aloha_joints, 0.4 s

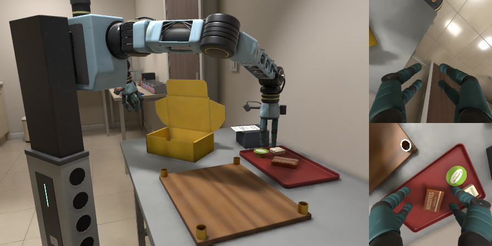R joints 85 91 -109 88 91 -66 -19, 369 -554 99, 0 0 -100, 96 28 0, 76, tips 19 -46 131, 19 47 131, -19 46 131, -19 -46 131. L joints 96 55 -115 125 71 -62 -17, 419 160 145, 21 -11 -97, 3 99 -11, 32, tips 19 24 131, 19 -24 131, -19 -24 131, -19 24 131. Torso joints 766. Base. Camera -570 -871 401, 79 57 -24, 58 -81 -4
[1.676, 0.961, -2.008, 2.175, 1.237, -1.079, -0.288, 0.29, 0.019, 0.024, 0.131, 0.019, -0.024, 0.131, -0.019, -0.024, 0.131, -0.019, 0.024, 0.131, 1.484, 1.592, -1.899, 1.542, 1.586, -1.153, -0.340, 0.68, 0.019, -0.046, 0.131, 0.019, 0.047, 0.131, -0.019, 0.046, 0.131, -0.019, -0.046, 0.131, 0.766, 0.000, 0.000, 0.000]

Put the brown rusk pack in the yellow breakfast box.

[1.677, 0.964, -2.008, 2.178, 1.236, -1.080, -0.287, 0.29, 0.019, 0.024, 0.131, 0.019, -0.024, 0.131, -0.019, -0.024, 0.131, -0.019, 0.024, 0.131, 1.387, 1.396, -1.919, 1.148, 1.772, -1.073, -0.388, 0.68, 0.019, -0.046, 0.131, 0.019, 0.047, 0.131, -0.019, 0.047, 0.131, -0.019, -0.047, 0.131, 0.766, 0.000, 0.000, 0.000]
